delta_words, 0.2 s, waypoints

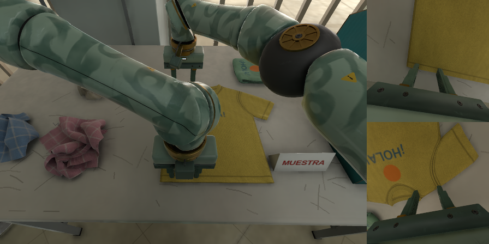R 0 371 451, 0 100 0, -100 0 0, 45. L 2 379 151, 0 100 0, 100 0 0, 45. Base. Head 0 52. Camera 411, 0 79 62, 100 0 0

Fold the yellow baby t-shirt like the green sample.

R down 5 tipaway 0 L down 3 away 1 B500500500
